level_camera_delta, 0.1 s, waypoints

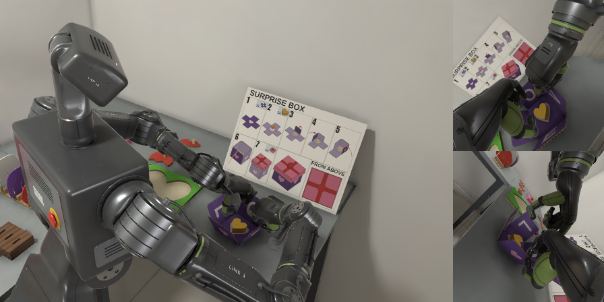R 153 982 1014, 0 92 39, -75 -26 61, 0, tips 18 37 106, 19 50 107, 7 45 62, -10 42 56, -22 41 51. L 84 941 1032, 4 100 9, -78 9 -62, 23, tips 16 -21 106, 17 -73 108, 6 -43 75, -10 -40 66, -21 -39 60. Base. Camera 1040, 3 58 81, 100 -5 0

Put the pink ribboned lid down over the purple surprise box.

R500503499499500498500t501514492i503486491m500500500r501499500l500500500 L500500500500500500499t500500500i500500500m500500500r500500500l500500500 B500500500
